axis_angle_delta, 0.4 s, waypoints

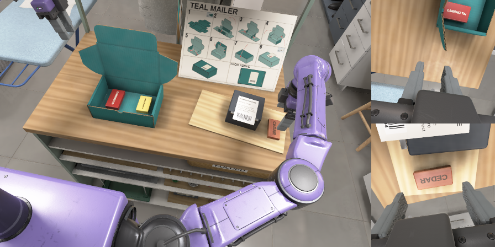R 559 -548 103, 0 0 -100, 100 -5 0, 92. L 621 213 252, 1 -18 -98, -100 -3 0, 30. Camera 13 -270 749, 56 6 -83, 18 -98 6

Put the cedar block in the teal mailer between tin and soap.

right position: 0.0 -0.2 -7.5; rotation: 0.13 0.10 -0.99 0.3
left position: 0.0 0.0 0.0
